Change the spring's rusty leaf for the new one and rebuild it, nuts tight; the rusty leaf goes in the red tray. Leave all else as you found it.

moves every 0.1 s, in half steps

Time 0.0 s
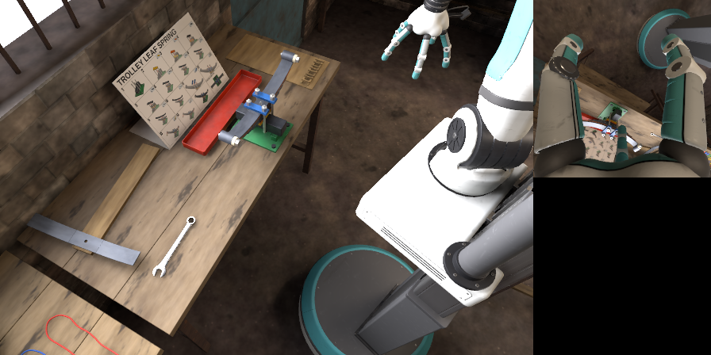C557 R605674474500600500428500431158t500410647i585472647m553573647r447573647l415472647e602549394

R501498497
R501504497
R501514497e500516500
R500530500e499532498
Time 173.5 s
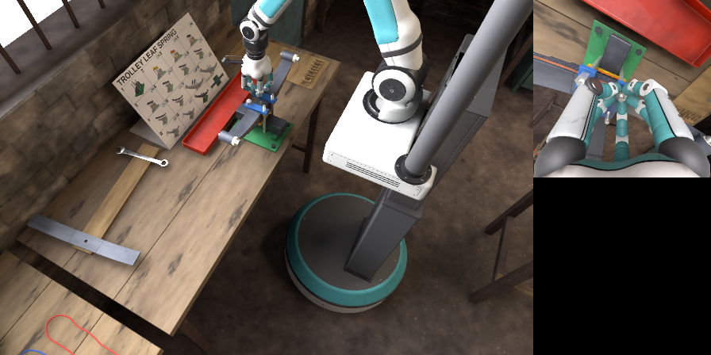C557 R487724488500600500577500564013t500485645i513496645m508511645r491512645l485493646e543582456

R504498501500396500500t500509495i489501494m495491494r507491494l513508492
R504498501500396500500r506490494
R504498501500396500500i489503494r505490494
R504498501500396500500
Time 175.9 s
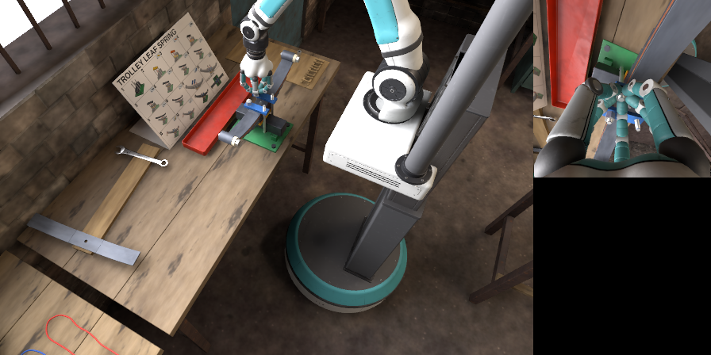C557 R487724488500600500553500415013t500486645i512496644m508511644r491512645l485494646e543582456

Rt500506497i492500496m496493496r502489495l510506494
Rt500505497i494500497m497495497r501491496l508506495
Ri493500496m496494496r503491495l509506494
R503498501501502502500t500503498i497500498m498497498r501495497l505503497
Rt500501500i499500500m499500500r501500500l501500500
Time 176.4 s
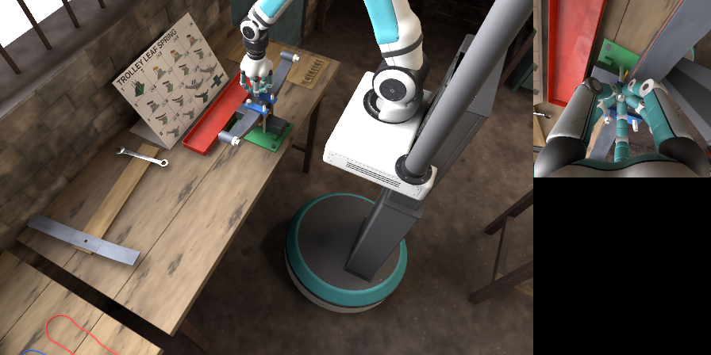C557 R487723488500600500555500417013t500485645i513496645m508511644r491513645l484494646e544582456

R503500501500504500500t500499500i501500500m500501500r500501500l500499500
Rm500501500r499500500l499500500
R503500501500504500500t500499500m501501500r499500500
Rt500498500i502499500r498501500l498500500
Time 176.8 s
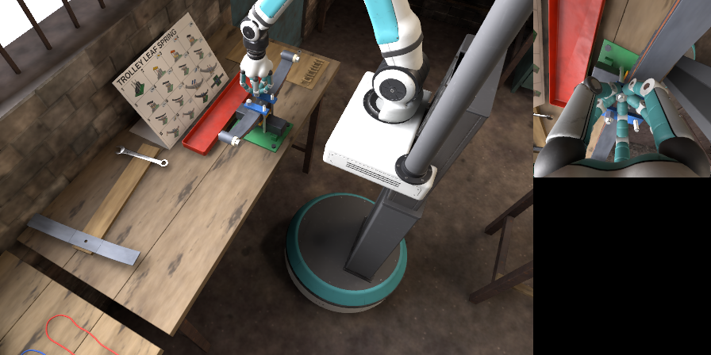C557 R487724488500600500553500415016t500484645i514496645m509513645r491514646l483494646e543582456

R503498501500530500500t500496500i504498500m503503500r497503500l496499500
R503498501500570500500i503499500
R502498499500594500500m501502500l498499500
R504498499500602500500t500498500i503499500m501502500l499500500
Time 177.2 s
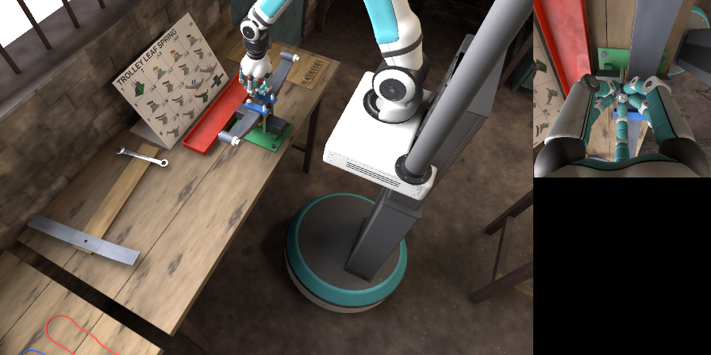C557 R487724488500600500511500401024t500480645i517495645m511515645r488517646l480493646e543582456

R504498499500602500500t500498501i504499501m502502501l499500500
R503498501500602500500t500498501m502502501r499501500
R503498501500602500500t500498501m502502501r499501500
R503500501501602502500i502499501m501502501r499501501
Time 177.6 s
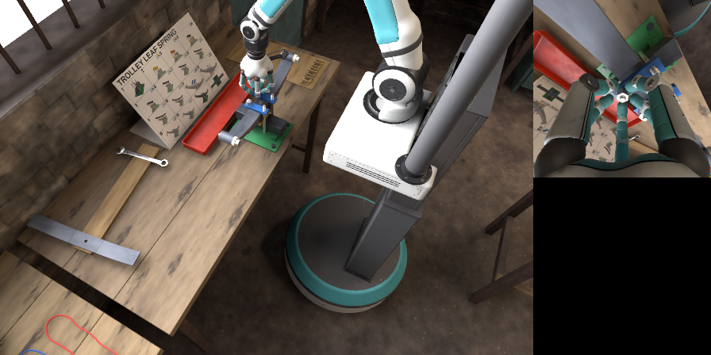C557 R487723488500600500438500422027t500478646i520494645m512517646r487518646l479493646e543582456

R502500499501602502500l499500501
R502498499498602501500m501501501
R503498501498602501500
R503498501500602500500
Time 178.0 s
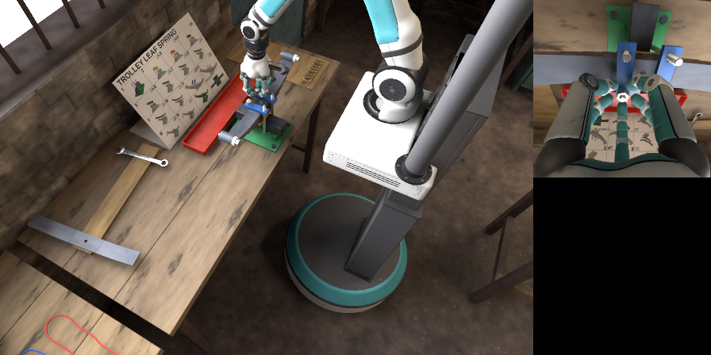C557 R487724488500600500401500488030t500477646i521493646m513519647r487519647l478493647e544582456

R503498501500602500500
R502498499500602500500
R503498501500602500500
R503498501500602500500
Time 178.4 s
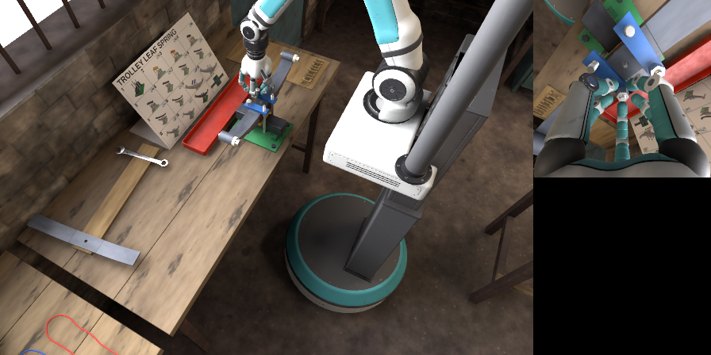C557 R487724488500600500421500561030t500477646i521493646m514519647r487519647l478493647e543582456

R504498501500602500500
R504500499500602500500
R502500499501602502500
R503498501501602502500
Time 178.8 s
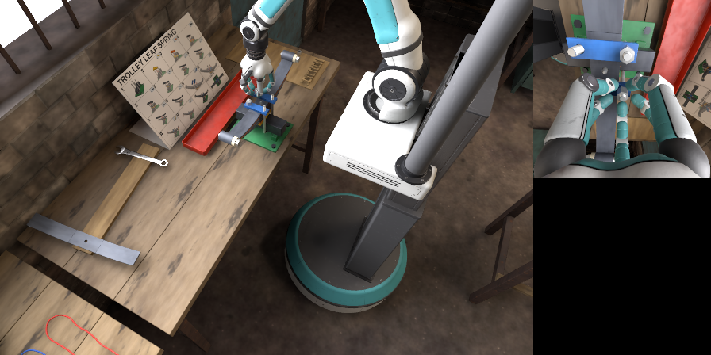C557 R487724488500600501487499599030t500477646i521493646m514519647r487519647l478493647e543582456

R503498501498602501500
R503498501498602501500
R503498501500602500500
R502498499500602500500
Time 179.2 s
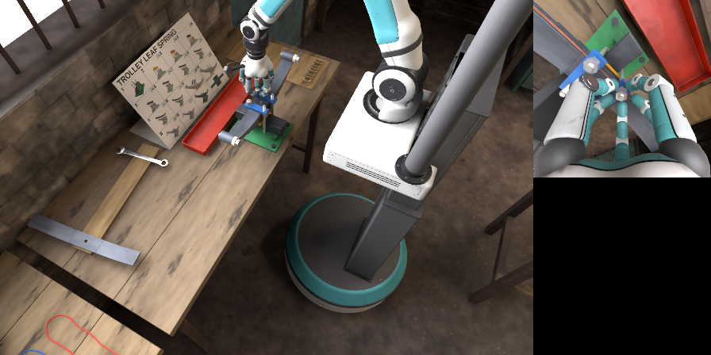C557 R487724488500600500561500579030t500477646i521493646m514519647r487519647l478493647e543582456

R502498499500602500500
R503498501500602500500
R503498501500600500500
R502498499500590500500
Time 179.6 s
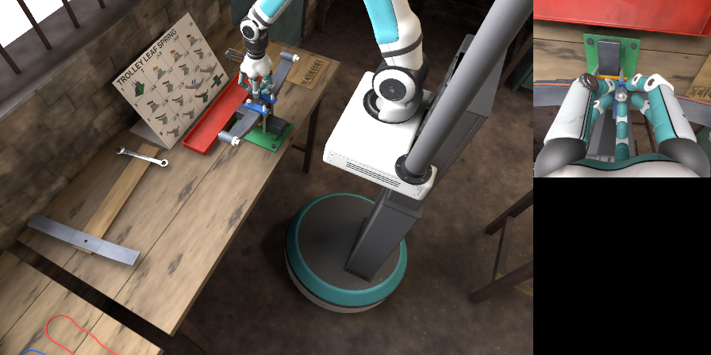C557 R487724488500600500599500514030t500477646i521493646m514519647r487519647l478493647e543582456

R502498499500572500500
R504498501500540500500
hold
R503500501
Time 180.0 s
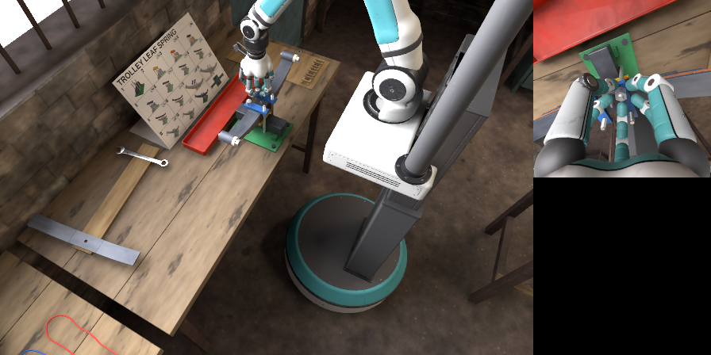C557 R487723488500600499598500480030t500477646i521493646m514519647r487519647l478493647e544582456

hold
Rt500502501i499500501m498498500r501498500l503501500
R502498499500498500500t500504501i496501501m497496500r503496500l506502500
R502498499501496502500t500505500m497496500r503496500
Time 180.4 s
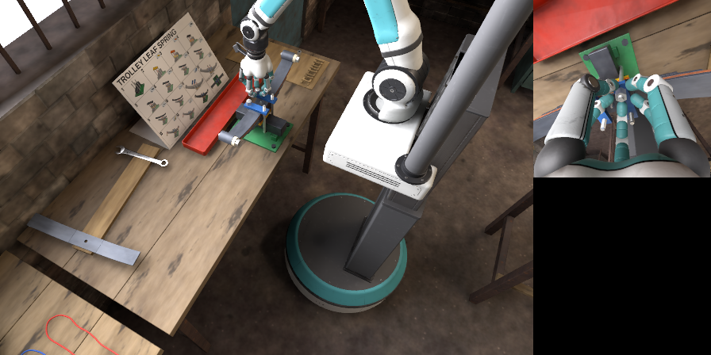C557 R487724488500600499598500481027t500479647i521493647m513517647r487517647l480493647e543582456

Rt500506500i494502500m497495500r503496500l506502500
R504498501500496500500t500502499i497501499m499498499r501498499l503501499
Rt500505497i493503496m496494496r504494496l507502496
R503498501500498500500t500508496i489504494m493491494r507491494l512504493
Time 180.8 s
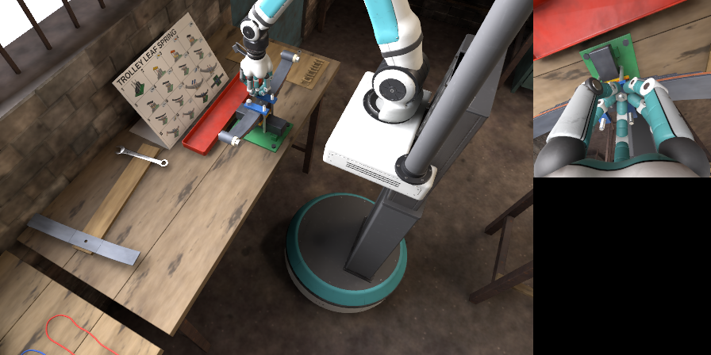C557 R487724488500600500599500483017t500484646i515495646m510513646r490513646l484494647e543582456

R503498501500496500500t500506497i492503496m495494496r505493496l510504495
R503498501500484500500t500506497i493502496m495494496r505493496l510504494
R503498501500446500500i493502496r505492495l511504494
R504496501500412500500r506492495
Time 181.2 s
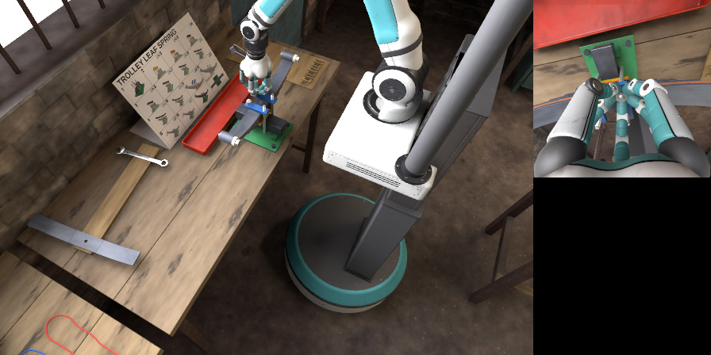C557 R487724488500600500600500503014t500485646i513496645m508511645r491513646l485495646e543582456

R504496501500398500500t500506497i492502496m495493496l511505494
R504498501500396500500t500508495i490502494m494492494r507490493l513506492
R504498501500398500500t500509495i488503493m493491494r508489493l514507491
R504498501500398500500
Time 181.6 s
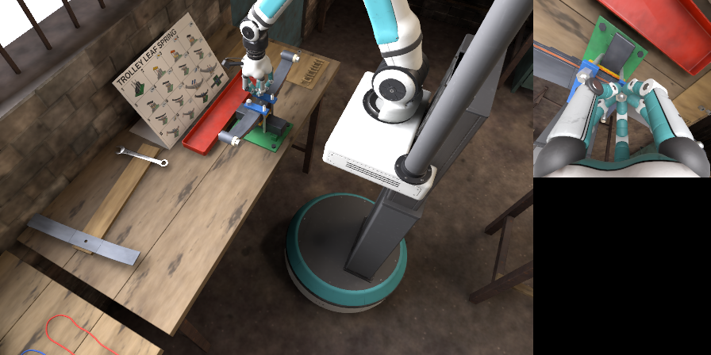C557 R487724488500600500569500572013t500485645i513496645m509511645r491512645l486494646e543582456

R504496501500396500500
R504496501500396500500
R504498501500396500500
R504498501500396500500
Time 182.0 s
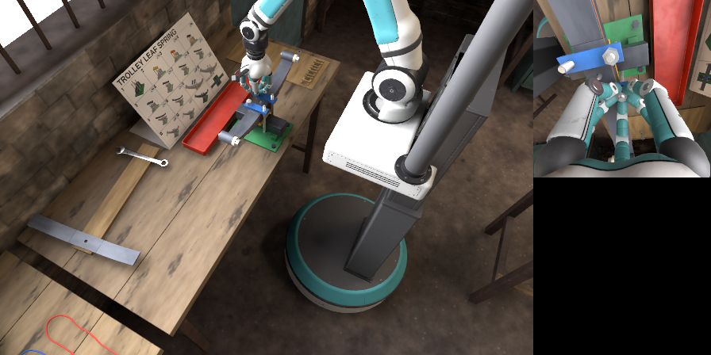C557 R487724488500600501497499600013t500485645i513496645m509511645r491512645l486494646e543582456

R504498501500396500500
R505498502500398500500
R505498502500398500500m491491494
R505498502500396500500
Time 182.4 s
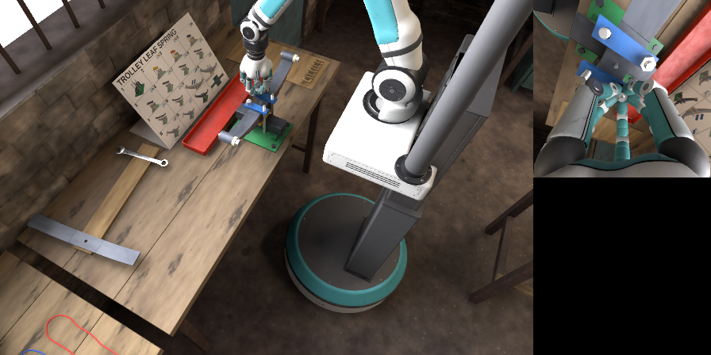C557 R487724488500600500427499568013t500485645i514496645m509511645r492512645l486495646e543582456

R505498502500396500500
R505498502500396500500
R505498502500396500500
R505498502500398500500
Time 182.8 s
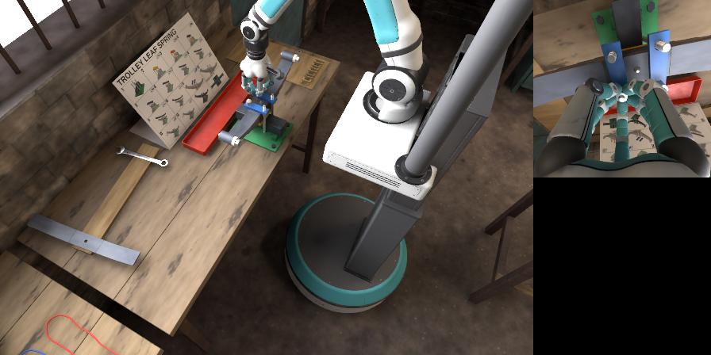C557 R487724488499600500400499496013t500486645i513496645m509511645r491512646l486495646e544582456

R505498502502398499500
R505498502502396499500i488502493m491491492r507488492l513507492
R503498503500396500500
R503498503500396500500
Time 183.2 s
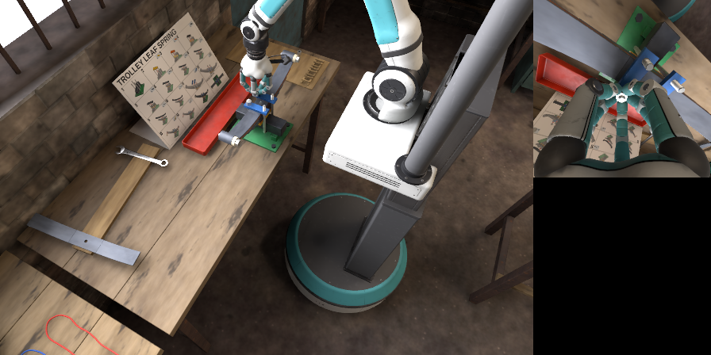C557 R487724488500600500432499426013t500486645i513496645m508511645r491513646l486495646e544582456

R503498503500396500500
R503498503500396500500
R503498503500398500500
R503498503503398501500
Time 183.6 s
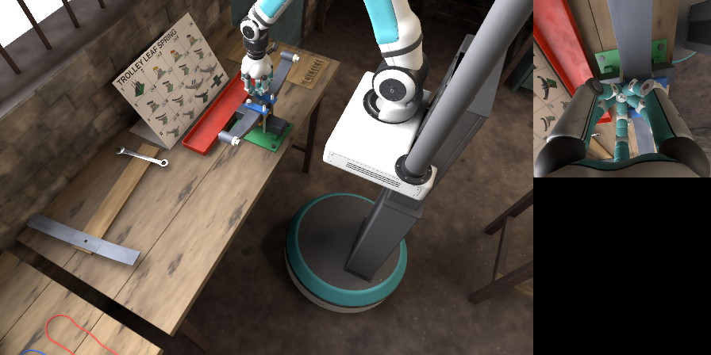C557 R487724488500600499505499400013t500486645i513496645m508511645r491513646l486495646e543582456

R503498503501404502500
R503498501500416500500
R503498501500446500500
hold
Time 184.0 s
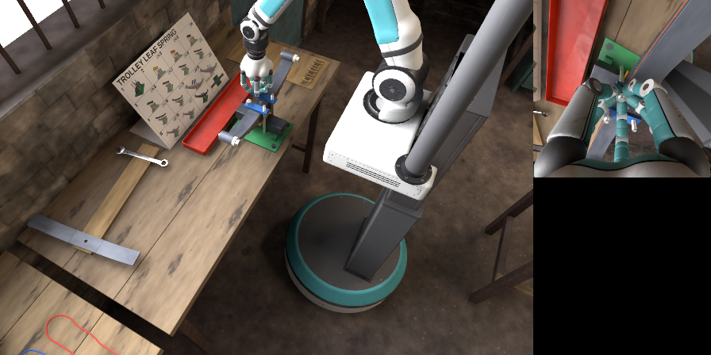C557 R487724488500600500560500420013t500486645i513496645m508511645r491512646l486495646e543582456

Rt500505498i493500497m494494496r506491495l510506495
Rr505491495l509506495
Rt500504498i494500497m495495496r505492495l508505495
R503500501t500502499i497500499m498498499r502497498l504502498
R503500501500502500500t500500499i500501500m500500499r500500499l500500499
Ri501500500r500501500
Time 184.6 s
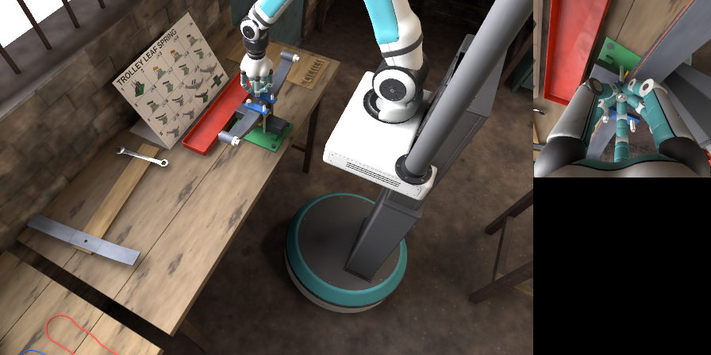C557 R487723488500600500561500420015t500485646i514496645m509512645r490513646l485495647e543582456

R503500501500504500500t500499500m500500499l499500500
Rt500499500i501500499m500501500r499500500l499500500
R503498501500506500500t500497500i502499500m501502500r499501500l498499500
R503498501500538500500t500495500i505498500m503505500r497504500l494498500
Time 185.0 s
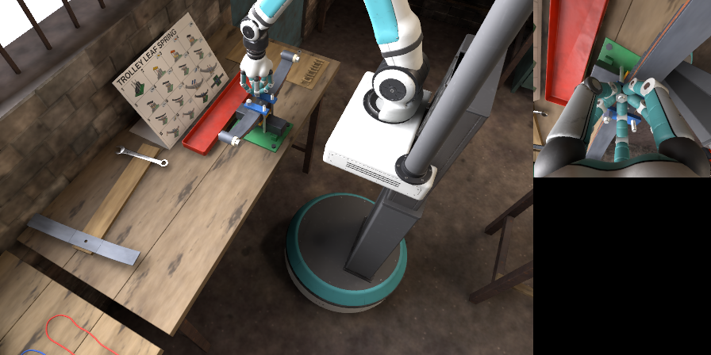C557 R487724488500600500558500419018t500483646i515495645m510513645r489515646l483494647e543582456

R503498501500578500500t500494501i506498501m504506501r496505500
R502498499500596500500i505498501m503504501r497503500l496499500
R504498499500600500500i504499501r499501500
R504498501500602500500m501501501
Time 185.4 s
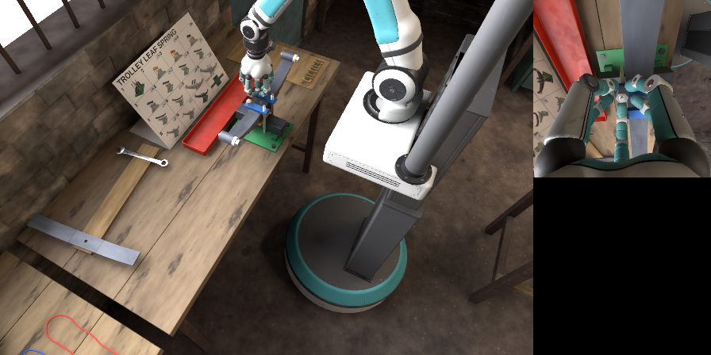C557 R487724488500600500495500400029t500478646i521493646m513518646r486518646l478493646e544582456

R503500501500602500500t500499500
R502500499500602500500r500500501
R502498499500602500500
R503498501500602500500
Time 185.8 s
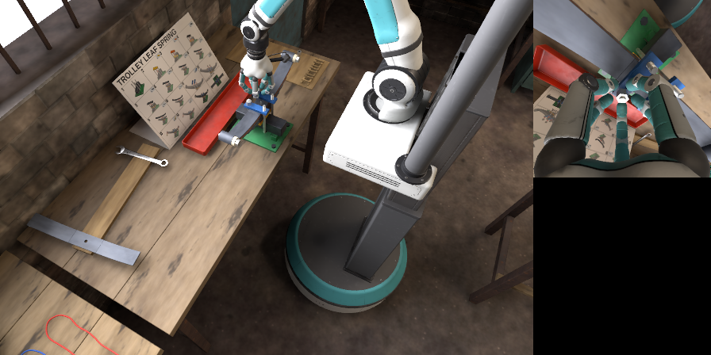C557 R487724488500600500426500432030t500477646i522493646m513519646r486519647l478493646e544582456

R503498501500602500500
R503498501500602500500
R502498499500602500500
R502498499500602500500
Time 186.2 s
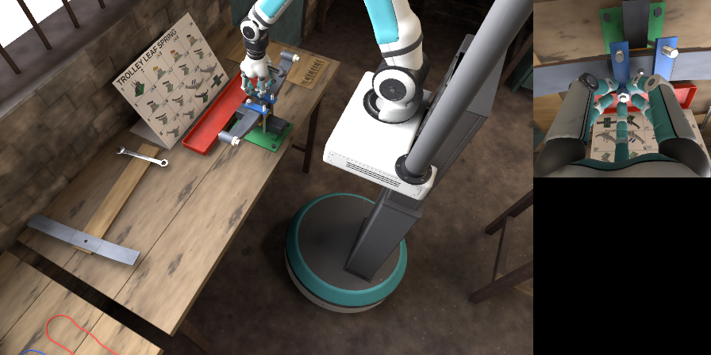C557 R487724488500600500400500504030t500477646i522493646m513519646r486519647l478493646e543582456

R503498501500602500500
R503498501500604500500
R503500501501604502500
R504500499501602502500
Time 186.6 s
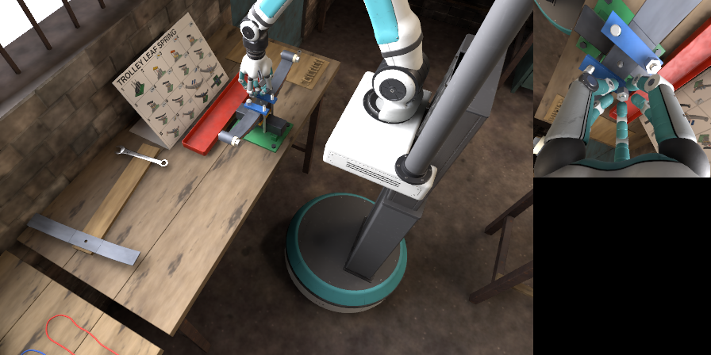C557 R487724488500600501432500574030t500477646i522493646m513519646r486519647l478493646e543582456

R504498499498602501500
R503498501498602501500
R503498501500602500500
R503498501500602500500
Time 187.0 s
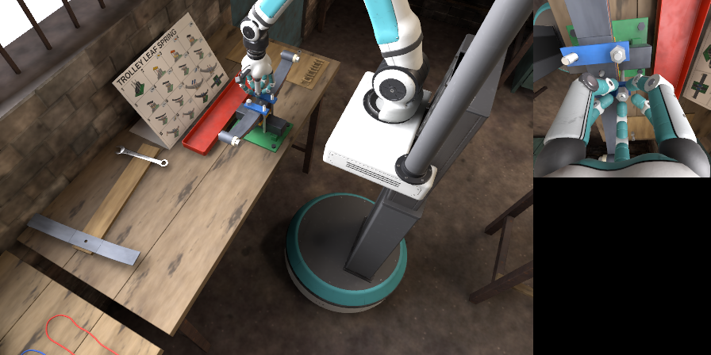C557 R487724488500600500504500600030t500477646i522493646m513519646r486519647l478493646e543582456

R502498499500602500500
R502498499500602500500
R503498501500602500500
R503498501500602500500
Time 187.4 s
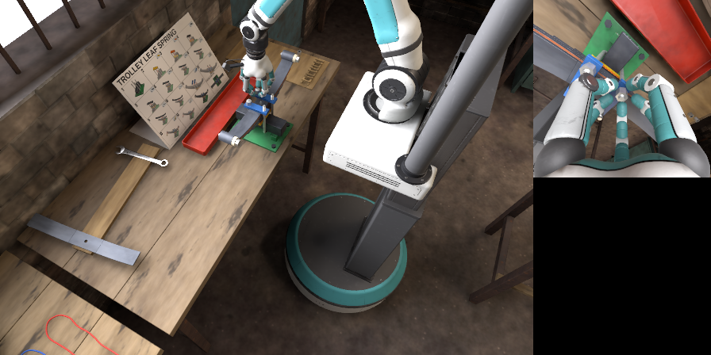C557 R487724488500600500573500568030t500477646i522493646m513519646r486519647l478493646e543582456

R503498501500602500500
R502498499501596502500
R502500499501588502500
R504500501500566500500
